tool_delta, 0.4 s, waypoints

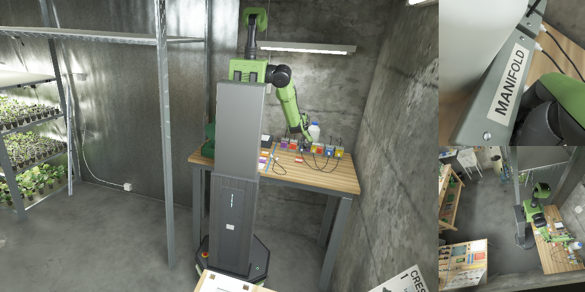R 630 754 1743, -29 95 11, 83 30 -47, 0, tips 9 43 121, 22 50 123, 6 61 125, -10 41 61. Base. Camera 1688, 2 40 92, 100 -4 0

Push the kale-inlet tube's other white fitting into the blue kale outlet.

R499503501500500499531t507481503i502520503m500507501r500499505 B500500499
